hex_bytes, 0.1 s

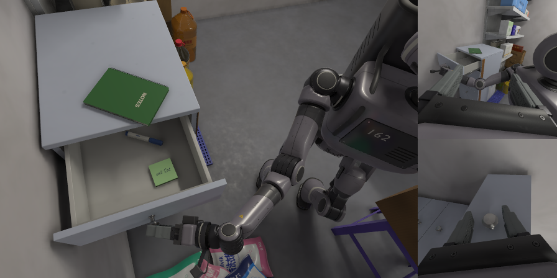R -83 717 85, -93 35 12, -37 -92 -15, 58. L 599 382 90, -82 7 56, 57 6 82, 94. Camera 767, 8 88 47, 100 -9 0

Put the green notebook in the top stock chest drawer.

8058007EB800800800633800800800800800800000
